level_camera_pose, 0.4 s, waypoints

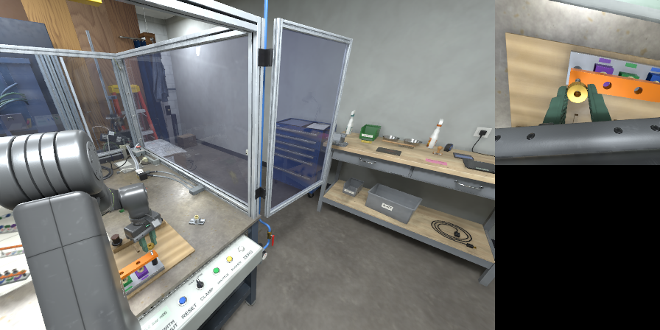R -372 574 514, -1 100 0, -45 0 -89, 27. Base. Camera 707, 0 42 91, 100 0 0
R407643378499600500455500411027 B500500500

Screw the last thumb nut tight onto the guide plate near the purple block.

R406646379499600500455500411017
